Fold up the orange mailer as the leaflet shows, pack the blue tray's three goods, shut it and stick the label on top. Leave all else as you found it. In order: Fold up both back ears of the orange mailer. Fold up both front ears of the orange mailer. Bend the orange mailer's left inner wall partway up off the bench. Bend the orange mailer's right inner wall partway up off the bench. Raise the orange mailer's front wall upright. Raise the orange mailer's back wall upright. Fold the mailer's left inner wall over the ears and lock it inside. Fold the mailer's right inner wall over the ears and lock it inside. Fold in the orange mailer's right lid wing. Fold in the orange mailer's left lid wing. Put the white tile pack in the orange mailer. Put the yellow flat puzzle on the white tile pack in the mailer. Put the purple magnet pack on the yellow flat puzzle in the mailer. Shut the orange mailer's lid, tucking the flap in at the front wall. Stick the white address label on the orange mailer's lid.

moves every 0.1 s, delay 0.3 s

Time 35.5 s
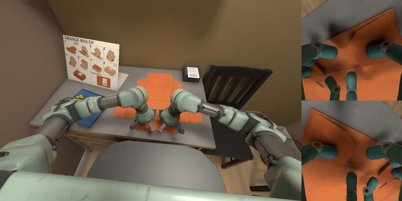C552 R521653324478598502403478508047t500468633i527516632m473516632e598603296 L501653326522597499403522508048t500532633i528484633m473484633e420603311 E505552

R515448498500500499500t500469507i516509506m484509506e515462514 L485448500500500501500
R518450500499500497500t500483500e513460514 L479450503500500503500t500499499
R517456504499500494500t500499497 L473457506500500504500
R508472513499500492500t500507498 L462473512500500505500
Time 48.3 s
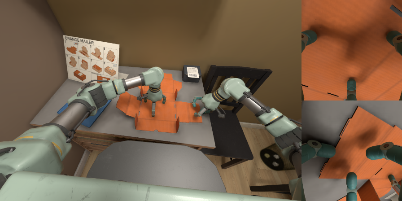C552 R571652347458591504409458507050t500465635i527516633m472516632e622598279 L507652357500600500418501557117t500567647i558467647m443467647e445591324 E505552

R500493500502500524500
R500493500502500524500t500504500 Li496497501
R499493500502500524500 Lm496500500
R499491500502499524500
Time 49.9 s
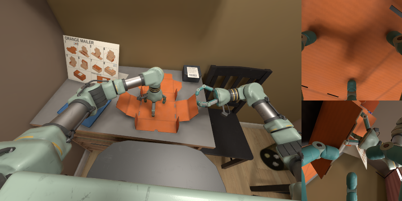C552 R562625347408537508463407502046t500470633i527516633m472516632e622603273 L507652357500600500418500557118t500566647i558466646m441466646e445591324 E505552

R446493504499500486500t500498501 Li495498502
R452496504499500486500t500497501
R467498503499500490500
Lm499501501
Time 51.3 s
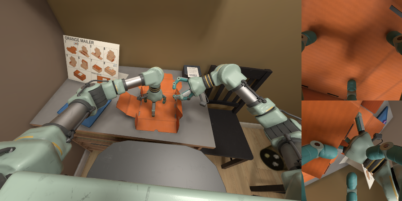C552 R533617349421561507439421505048t500468634i527516633m472516632e615597288 L508652357500600499418501557118t500566647i558466647m442466647e445591324 E505552

R556525496498500483500 Li494499501m501502501
R550526496498500483500
R537513493498500481500t500501499 Lt500499500
R521497490498500480500t500501498 Li494498501
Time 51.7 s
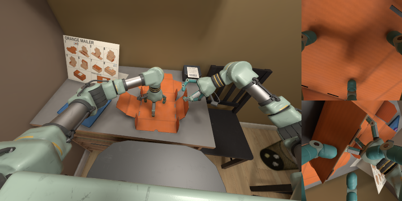C552 R551621348433574506426433506049t500467634i527516633m472516632e623590284 L507652357500600500418500557118t500567647i558467647m442467646e445591324 E505552

R498487478499500480500
R479488465499500482500 Lt500499501
R464492453498500484500 Lm502502501
R458497448498500486500e492493514
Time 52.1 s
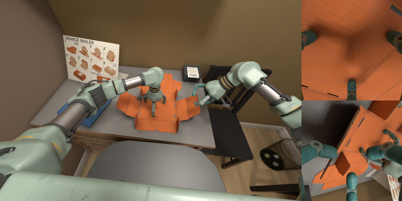C552 R563626345451587504413450507048t500468633i527516633m472516632e627584283 L507652357501600500418501557118t500567646i558467646m442467646e445592324 E505552

R454503447497500490500e487501516
R454510448497500493500 Li493498502
R453517450497500496500
R455523453497499496500
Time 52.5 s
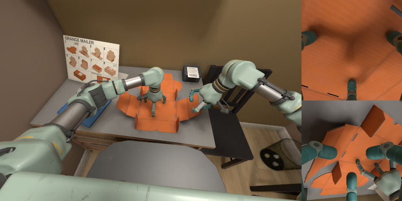C552 R555623333466594503406466507048t500468633i527516633m472516632e627580285 L508652357500600500418500557118t500567647i558467646m442467646e445592324 E505552

R458528459497499497500
R463531468496499497500
R471532481497500497500
R480532494 Lm503502502
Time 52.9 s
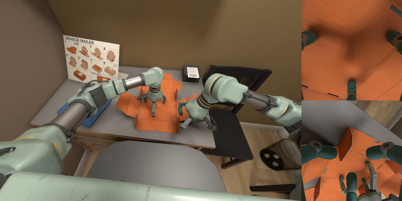C552 R540628315473596501404473508048t500468633i527516633m472516632e620584291 L508653357500600500418500557118t500567647i558467646m442467646e445592324 E505552

R489534506e485528496
R495534514e489526492
R498525513e493520492 Lm503502501
R499513508500500500500 L499513498500500500500
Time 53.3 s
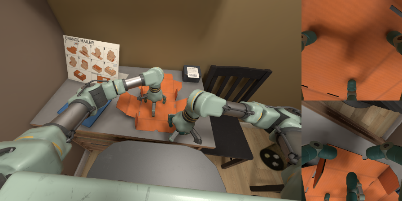C552 R530639307476597497403477508048t500468633i527516633m472516632e611591295 L508652357500600500418500557118t500567647i558467647m442467646e446592324 E505552

Li492498502
hold
R500499500
Lm503502500
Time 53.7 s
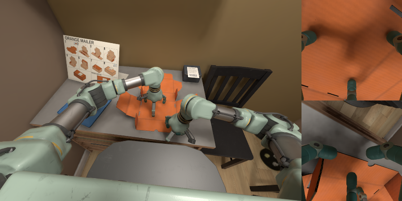C552 R528648311477597497403477508048t500468633i527516633m472516632e609598293 L508652357501600500418501557118t500566647i558467647m442467647e445592324 E505552

Li492499501
hold
R500500502
L498513498m504502501
hold
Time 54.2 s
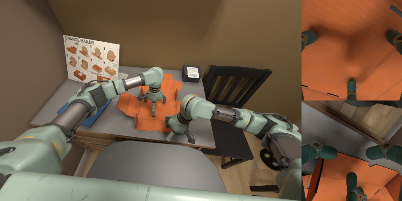C552 R528648311477597497403477508048t500468633i527516633m472516632e609599293 L508652357500600500418501557118t500567647i558467647m442467647e446591324 E505552

hold
hold
R500499506 Li491499501
R500499511 Li491499502
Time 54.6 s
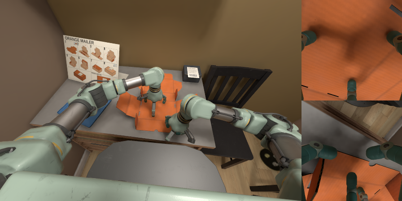C552 R528649311477597497403477508048t500468633i527516633m472516632e608599293 L508652357500600500418500557118t500567647i558467646m442467646e446591324 E505552

R500499512
R500498508
R500494506 Lm505502502
R501489509500500500500
R501484514 Li490499502
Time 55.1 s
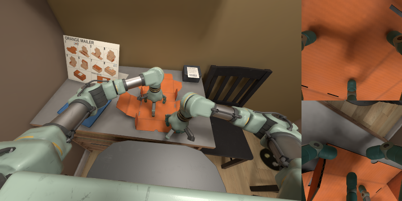C552 R528649314477597497403477508048t500468633i527516633m472516632e608598294 L508653357500600500418500557118t500567647i558466646m442467646e446591324 E505552

R501481518499499500500
R501480522
R501482524499499500500t500501500
R501484526 Li492501501m506501501
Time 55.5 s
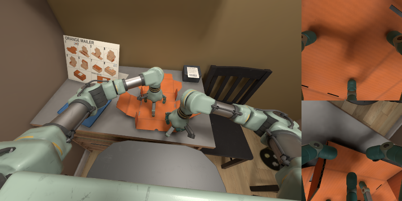C552 R528646316476597497403477509048t500468632i527516633m472516632e608596296 L508652357501600500418501557118t500567647i558466647m442467647e446592324 E505552

R502488527 Lm506501501
R502491529500499500500
R502494529e491497508 Lt500498500
R502498529499499500500t500499501 Li493501502m505500501
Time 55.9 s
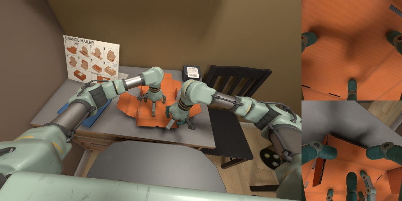C552 R529639323477597495403477509048t500468632i527516633m472516632e607590300 L508652357501600500418501557117t500567647i556466647m442468647e446592324 E505552

R502502529 Li494501502
R502505528t500498502 L498513497
R501508526 Li494502502m504500501
R501507518t500497503
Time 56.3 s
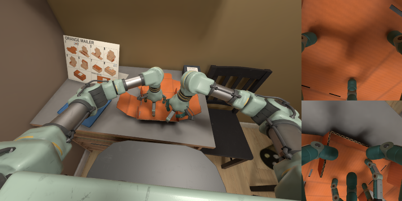C552 R529637331477597494403477509047t500470632i527516633m472516632e604588302 L508652357501600500418501557117t500567646i556466646m443468647e445592324 E505552

Rt500496503 Li495502502m504500500
Lt500497501
hold
Li495503502m503499501
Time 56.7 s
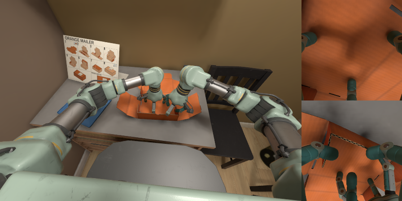C552 R530638339477597494403478509047t500470632i527516633m472516632e601588304 L508652357501600500418501557116t500567646i557466647m443467647e445592324 E505552

Rt500497502
L496505498500500500500t500500501i498501502m500498501
L493492499498499500500t500501501i499501502m499497501
R500503500 L488473500497498500500i500501502m499497501
Rt500498503 L484452501495498500500t500502500i502500500m499498500
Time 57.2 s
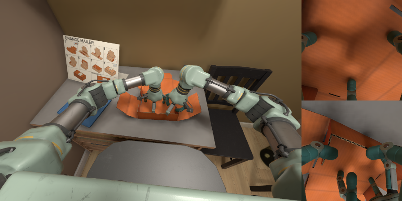C552 R530638340477597494403478509047t500469632i527516633m472516632e601588305 L508652357501600499418501557117t500567646i557466647m443467646e446591324 E505552

L482443496495499500500i504499499m498500500
L483451486495500500500t500501499i504499498m498501499
L486469476495500500500
L492486469e485494500
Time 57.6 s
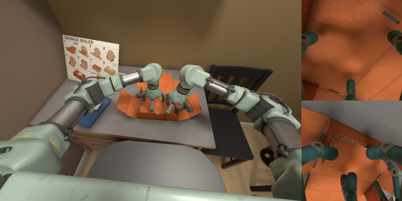C552 R530638339477597494403478509047t500470632i527516633m472516632e601588303 L505646356500600496417503556119t500568647i556467649m442464647e442586325 E505552

Rt500497502 L501508470497500501500e496511496
L513532478
L519548488
L518552496
